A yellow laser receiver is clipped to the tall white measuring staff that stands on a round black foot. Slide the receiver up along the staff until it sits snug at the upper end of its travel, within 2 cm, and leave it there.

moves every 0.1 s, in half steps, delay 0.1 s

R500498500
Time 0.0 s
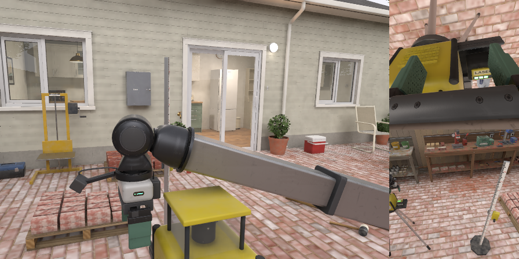C509 R472571373499600500463500593094e496530378

R493496511
R485492529
R473490553
R466490574
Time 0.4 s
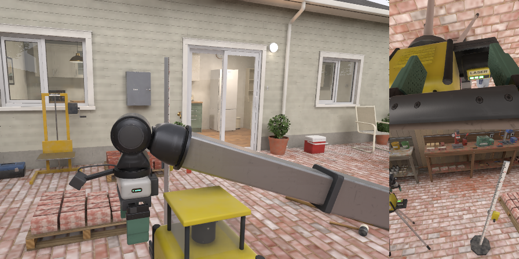C509 R470570379499600500463500593094e494529383

R464490592495506503500
R465492603489512510500
R470498610485518513500
R476502611482520514500
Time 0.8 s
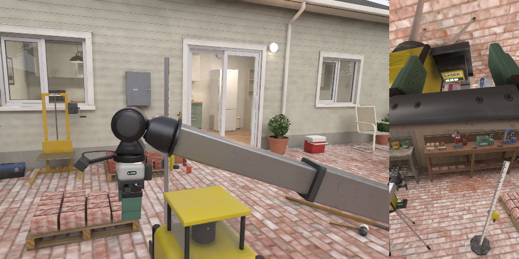C509 R463569399494600494470504595094e490528404

R480506612482520514500
R486506612484520515500
R490510613484520515500
R496512614482520514500
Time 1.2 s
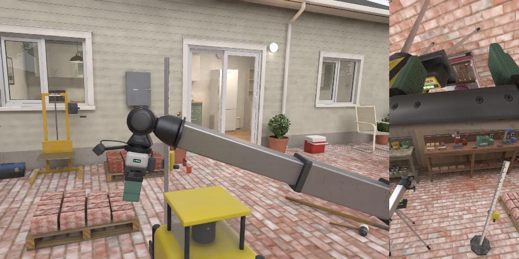C509 R460570422483597483483514598094e492531429

R498514613482518514500
R501514611485518513500
R502516612485518513500
R506518612484520515500
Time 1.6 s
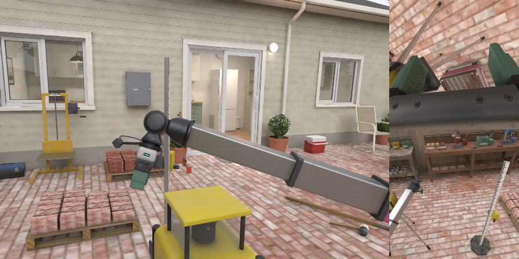C509 R460574445471592475494524597094e498536454

R509520611482520514500
R511522609482520514500
R511522611485520513500
R513520612485518513500
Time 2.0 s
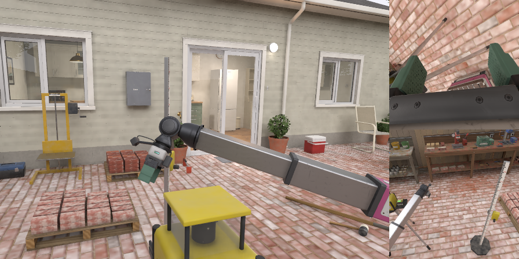C509 R462578468458585469504536593094e507544477

R515520610484518515500
R516524608482520514500
R517524609482520514500
R517522609483520512500
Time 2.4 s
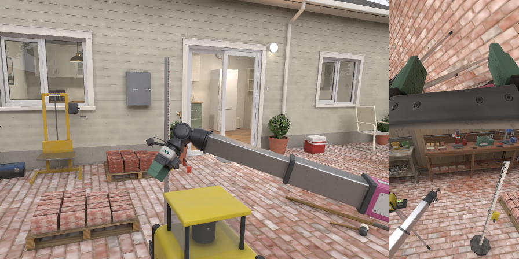C509 R466583491445576465512548587094e515552499

R519524609485520513500
R519526609485520513500
R521524610484518515500
R522524608484518515500
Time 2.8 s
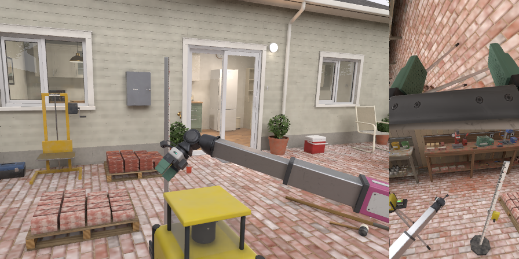C509 R470589514434566465518559579094e525562520

R522526608485520513500
R522524608483520512500
R522524608482520514500
R524526608482520514500
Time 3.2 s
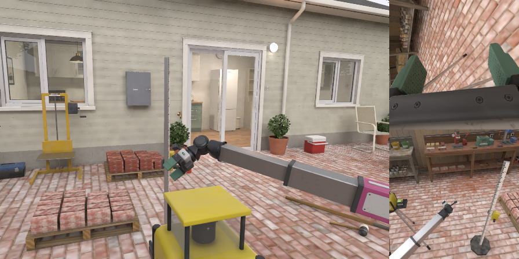C509 R475594536423555467521570568094e533572539

R523526610485520513500
R523526610485520513500
R522526608485518513500
R524526608484518515500
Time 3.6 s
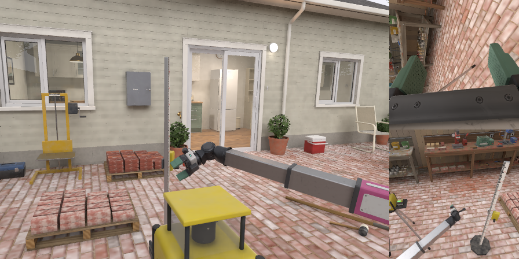C509 R480600559414544472523580556094e542582557

R523526610482520514500
R523526610482520514500
R521524610485520513500
R521528610485520513500
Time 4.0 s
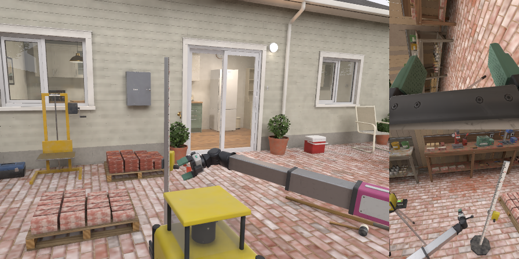C509 R485606582407532480521588543094e549592575

R519526609483520512500
R521526612482520514500
R519526611484520515500
R517526613485520513500
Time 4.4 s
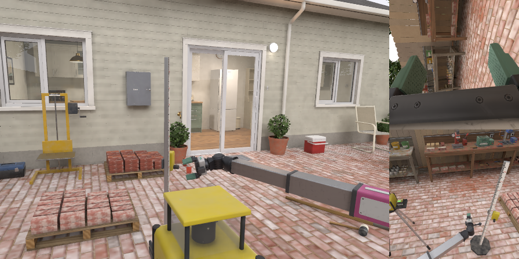C509 R489612605403521490517594529094e555603592

R513526612483520512500
R510526613482520514500
R508524613484518515500
R504524616485518513500
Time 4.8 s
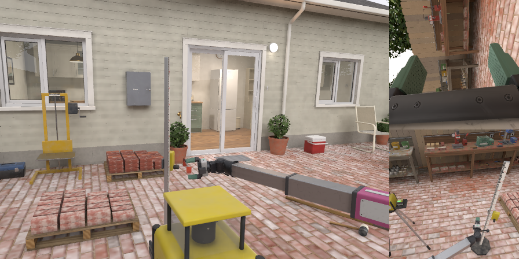C509 R492618628401510501510598516094e557613609

R495522610485518513500
R489518600485518511500
R485514583488516509500
R482510566490512508500
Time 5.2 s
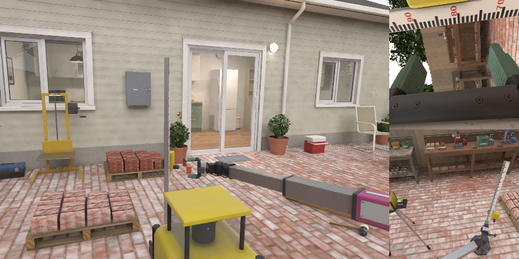C509 R490623649401503512504600505094e555620623

R483506547492510506500
R484502531495506505500
R490500516497504503500
hold
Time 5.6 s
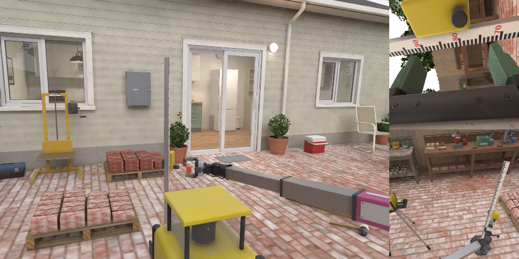C509 R487624657401500517500600500094e552623629

hold
hold
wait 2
R499492496
hold
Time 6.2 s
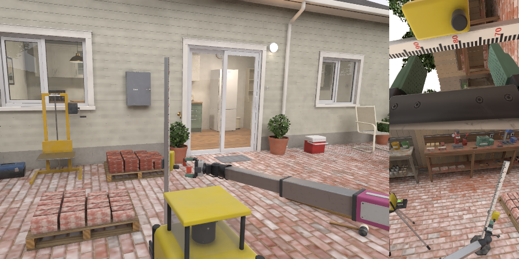C509 R487624657401500517500600500094e552623629

hold
hold
R478504515500500500483
R455512535500500498466
R435518548
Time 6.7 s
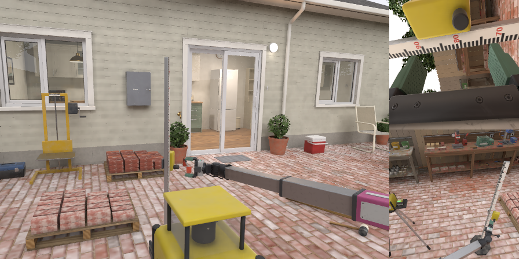C509 R484625659401500517500600500094e547624632

R431514548500500500461
R440506535
R457500519
R476496507
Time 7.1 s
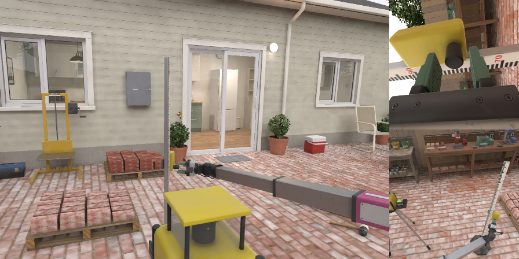C509 R472628668401500517500600500043e536626640

hold
R498496500
R500496498500500500460
R500496498500500500460
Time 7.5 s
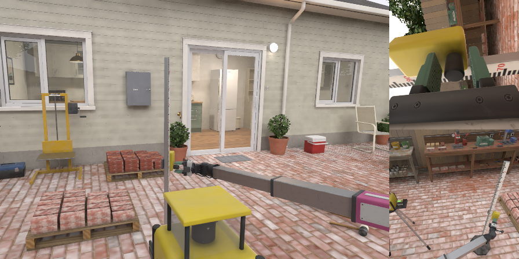C509 R470628669401500517500600500043e535626640

R500496498500500500465
hold
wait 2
R500476498500500500504
R500452498
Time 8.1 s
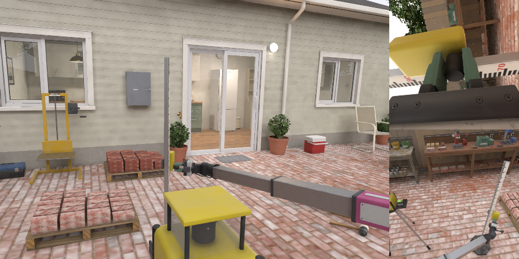C509 R470627669401500517500600500026e535626640

R499416498
R499396498
R499378498
R499372498
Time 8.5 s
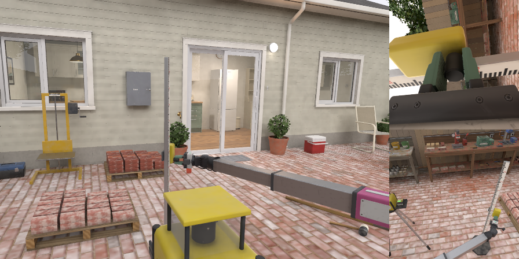C509 R470609669401500517500600500026e535609640

R499372498
R498374500
R498372500
R498374500
